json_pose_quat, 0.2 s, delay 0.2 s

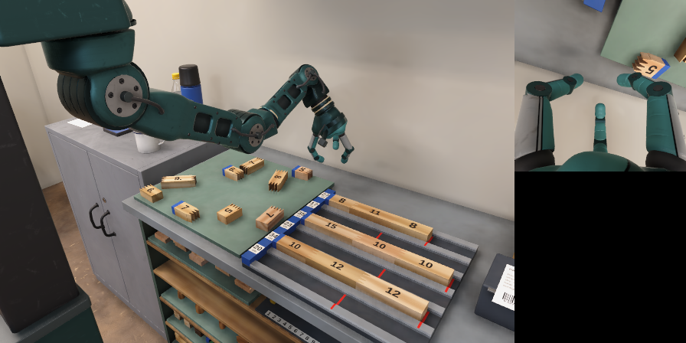R 701 -38 102, 32 3 -95, 13 99 8, 58, tips 0 -38 153, 32 19 152, -32 18 152. Base. Camera -181 -561 579, 64 61 -46, 67 -74 -5
{"arm": {"position": [0.701, -0.038, 0.102], "rotation": [0.159, 0.073, 0.984, 0.026], "gripper": 0.058, "thumb": [0.000, -0.038, 0.153], "index": [0.032, 0.019, 0.152], "middle": [-0.032, 0.018, 0.152]}, "base": [0.000, 0.000, 0.000]}

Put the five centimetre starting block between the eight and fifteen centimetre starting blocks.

{"arm": {"position": [0.675, 0.031, 0.086], "rotation": [0.010, -0.211, 0.977, 0.004], "middle": [-0.031, 0.018, 0.152]}}
